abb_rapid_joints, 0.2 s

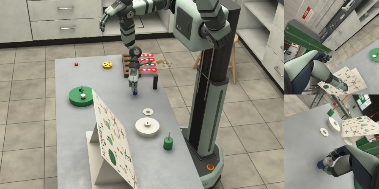R joints 96 -9 -11 116 -50 36 -73, 343 -90 44, 0 0 -100, 52 86 0, 19, tips 12 20 104, 20 54 106, 5 50 105, -9 34 51. L joints 152 8 56 84 63 -27 -14, 530 54 539, 0 0 -100, -100 0 0, 81, tips 13 10 103, 18 -89 104, 3 -89 105, -11 -90 102. Torso joints 813. Base. Camera 1064 1405 1292, -36 -70 -61, -90 43 4
T_ROB_R: MoveAbsJ [96.2,-9.3,-11.1,116.1,-50.5,36.5,-73.4], vmax, fine, tool0;
T_ROB_R: g_MoveTo 19.0;
T_ROB_R: Set_thumb [12.4,20.4,104.2];
T_ROB_R: Set_index [20.1,53.5,106.0];
T_ROB_R: Set_middle [4.7,50.4,105.3];
T_ROB_R: Set_ring [-8.6,33.8,51.2];
T_ROB_L: MoveAbsJ [152.0,8.1,56.4,84.4,62.6,-27.3,-14.4], vmax, fine, tool0;
T_ROB_L: g_MoveTo 80.6;
T_ROB_L: Set_thumb [12.6,10.3,103.3];
T_ROB_L: Set_index [17.7,-89.0,104.3];
T_ROB_L: Set_middle [3.4,-89.5,105.3];
T_ROB_L: Set_ring [-10.6,-90.1,102.1];
Set_torso [813.1];
Set_base [0.0,0.0,0.0];

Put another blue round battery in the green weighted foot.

T_ROB_R: MoveAbsJ [98.6,-9.5,-11.2,118.1,-50.9,35.8,-73.5], vmax, fine, tool0;
T_ROB_R: g_MoveTo 4.0;
T_ROB_R: Set_thumb [12.5,30.4,102.2];
T_ROB_R: Set_index [19.1,47.6,104.5];
T_ROB_R: Set_middle [4.6,47.0,104.1];
T_ROB_R: Set_ring [-8.6,33.8,49.2];
Set_base [-0.1,0.1,0.0];
